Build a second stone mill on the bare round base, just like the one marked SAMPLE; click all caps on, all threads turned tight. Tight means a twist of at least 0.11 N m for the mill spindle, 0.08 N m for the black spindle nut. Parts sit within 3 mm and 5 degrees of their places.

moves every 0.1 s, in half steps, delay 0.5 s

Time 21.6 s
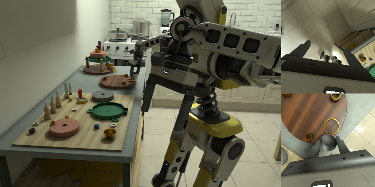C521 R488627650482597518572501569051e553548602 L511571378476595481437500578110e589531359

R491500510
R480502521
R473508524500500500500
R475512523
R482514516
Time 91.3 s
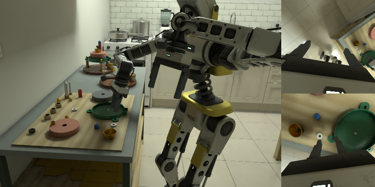C521 R468628507475596489458500591042e472581584 L517571425476595481438500579110e594531405

hold
hold
R487510494
R474522489501498502500
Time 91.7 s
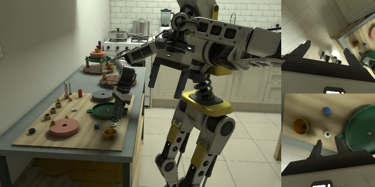C521 R471632500477597488454500589042e472584578 L517571425476595481438500579110e594531405

R479536489
R489542494
R495534498
R497520499
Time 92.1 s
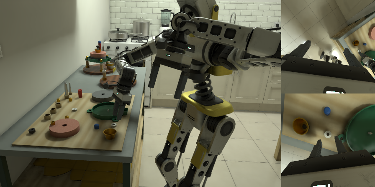C521 R471633500477597488454500589042e473584578 L517571425476595481438500579110e594531405

R500508500
hold
hold
R500500500500500500460
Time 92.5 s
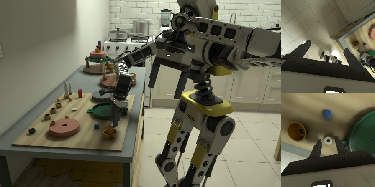C521 R467641498477597488453500588042e474586576 L517571425476595481438500579110e594531405

R500500500500500500460
R500500500500500500472
hold
hold
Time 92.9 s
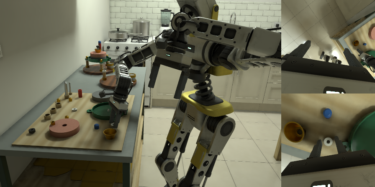C521 R467642498477596488453500588042e474587576 L517571425476595481438500579110e594531405

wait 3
R500480500
R498460505500502500500
R495444519500506500500
R493440537500510500500
R488446563500516500500
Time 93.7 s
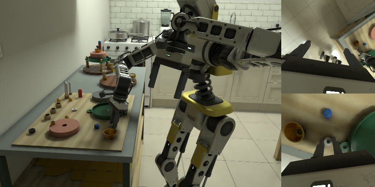C521 R467642498477596488453500588026e474587576 L517571425476595481438500579110e594531405

R484460584499522498500
R483474597502526499500
R483482604502526499500
R485482605500526500500
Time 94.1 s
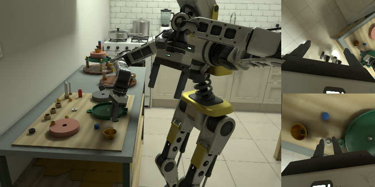C521 R466633501476596488456500590026e473584578 L517571425476595481438500579110e594531405

R488484606500528500500
R490484605502528499500e531462589
R492484604502528499500
R494484605502528499500
